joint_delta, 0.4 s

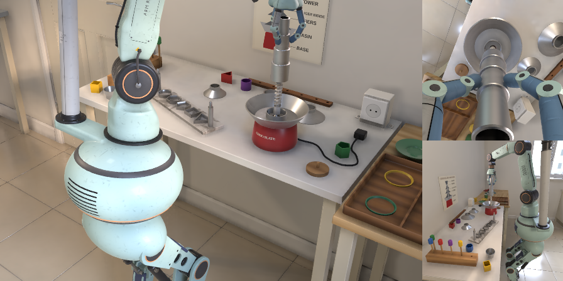R joints 39 2 96 5 76 -39, 333 -248 351, 0 0 -100, 100 0 0, 34, tips 0 -25 146, 22 12 146, -22 12 146. Torso joints 264. Base. Camera -889 -891 828, 69 51 -52, 59 -80 0

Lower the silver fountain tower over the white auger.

R490528594503377497485t500513495i484489491m516491492
